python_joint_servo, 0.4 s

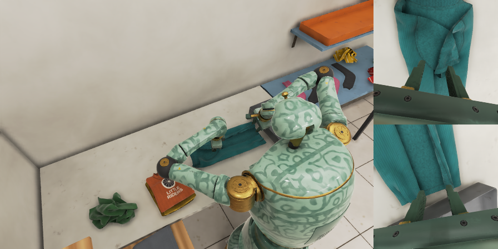R joints 126 41 -116 134 -130 86 -9, 444 -160 875, 30 -3 -95, 93 -19 30, 40. L joints 94 38 -79 126 113 -116 9, 459 115 883, 21 -5 -98, 88 -42 22, 41. Torso joints 210. Base. Camera -152 554 1914, 59 -29 -75, -50 -86 -6
right.servo_j([2.201, 0.707, -2.032, 2.347, -2.263, 1.509, -0.151])
right.gripper.move(0.040)
left.servo_j([1.645, 0.658, -1.384, 2.193, 1.964, -2.023, 0.154])
left.gripper.move(0.041)
torso.move(0.210)
base.move(0.000, 0.000, 0.000)

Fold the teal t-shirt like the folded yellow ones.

right.servo_j([2.254, 0.669, -1.942, 2.346, -2.139, 1.567, -0.102])
right.gripper.move(0.043)
left.servo_j([1.763, 0.632, -1.400, 2.112, 2.189, -2.076, 0.124])
base.move(0.000, 0.000, 0.001)
